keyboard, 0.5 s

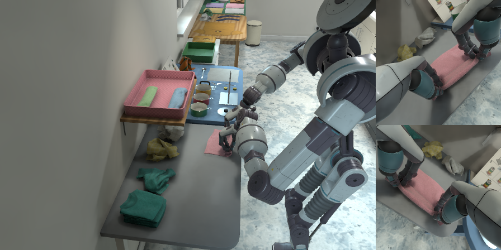R 266 1106 1588, 12 99 -3, -99 12 9, 0, tips 23 49 154, 30 70 155, 6 68 155. L 224 1111 1431, 12 99 -4, 90 -13 -42, 0, tips 21 -49 154, 30 -69 155, 5 -65 155. Base. Camera 1892, -1 56 83, 100 1 0

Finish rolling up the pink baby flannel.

R> a19 r6 w5 k3 l13 L> a18 r5 w6 k3 l13
